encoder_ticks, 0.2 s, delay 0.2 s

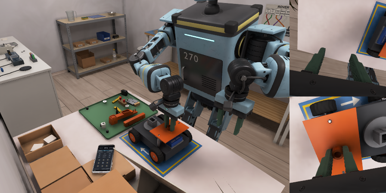R joints 83 -5 -81 77 -112 95 81, 412 106 937, -1 0 -100, -1 -100 0, 23. L joints 105 72 -88 125 92 -93 53, 364 336 1052, 0 1 -100, 2 -100 -1, 55. Torso joints 496. Base. Camera 945 579 1517, -55 -66 -51, -76 65 -2
2987,1988,1124,2928,775,3133,2968,23,3245,2871,1042,3468,3099,992,2656,55,496,0,0,2048

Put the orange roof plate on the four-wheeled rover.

2978,1987,1116,2920,767,3122,2963,0,3245,2871,1042,3467,3099,992,2655,54,496,0,0,2048
